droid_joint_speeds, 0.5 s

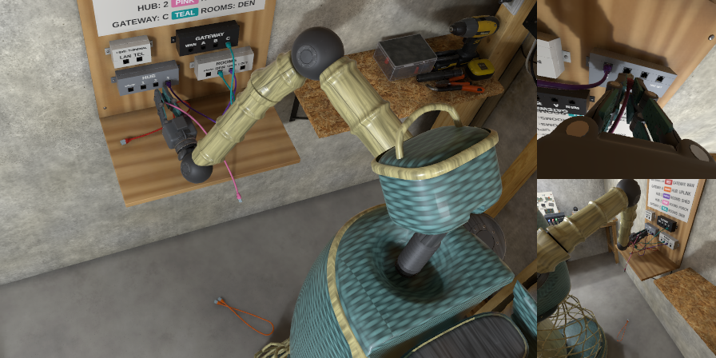R joints 112 -12 32 97 13 94 -29, 854 157 1043, 98 3 21, -4 100 0, 12. Torso joints 694. Base. Camera -175 522 2260, 45 -35 -82, -46 -88 12

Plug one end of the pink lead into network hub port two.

[-0.01, 0.01, -0.02, -0.08, -0.01, -0.10, -0.01, 1.00, 0.000, 0.000, 0.000, 0.000]
